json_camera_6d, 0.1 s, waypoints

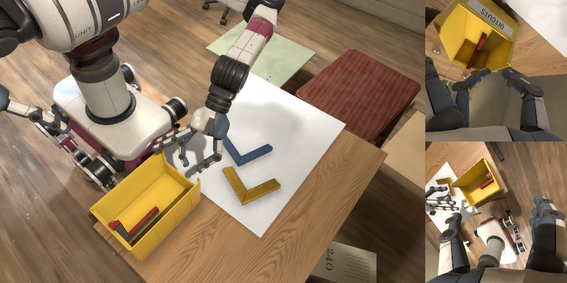R -348 7 579, 30 65 70, -89 46 -4, 126, tips 0 -75 145, 23 74 147, 0 74 147, -23 74 147. L -47 54 775, -37 89 27, 93 37 5, 19, tips 0 19 145, 23 -103 129, 0 -17 146, -23 -100 131. Camera 1485, 0 -58 -82
{"right": {"position": [-0.348, 0.007, 0.579], "rotation": [0.349, 0.605, -0.716, -0.887, 0.460, -0.044], "gripper": 0.126, "thumb": [0.000, -0.075, 0.145], "index": [0.023, 0.074, 0.147], "middle": [0.000, 0.074, 0.147], "ring": [-0.023, 0.074, 0.147]}, "left": {"position": [-0.047, 0.054, 0.775], "rotation": [0.053, -0.265, 0.963, 0.927, 0.371, 0.051], "gripper": 0.019, "thumb": [0.000, 0.019, 0.145], "index": [0.023, -0.103, 0.129], "middle": [0.000, -0.017, 0.146], "ring": [-0.023, -0.100, 0.131]}}

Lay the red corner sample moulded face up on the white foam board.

{"right": {"position": [-0.348, 0.007, 0.579], "rotation": [0.349, 0.603, -0.718, -0.884, 0.465, -0.039], "gripper": 0.126, "thumb": [0.000, -0.075, 0.145], "index": [0.023, 0.074, 0.147], "middle": [0.000, 0.074, 0.147], "ring": [-0.023, 0.074, 0.147]}, "left": {"position": [-0.086, 0.077, 0.747], "rotation": [0.169, -0.241, 0.956, 0.895, 0.444, -0.046], "gripper": 0.020, "thumb": [0.000, 0.020, 0.145], "index": [0.023, -0.103, 0.129], "middle": [0.000, -0.018, 0.147], "ring": [-0.023, -0.102, 0.129]}}
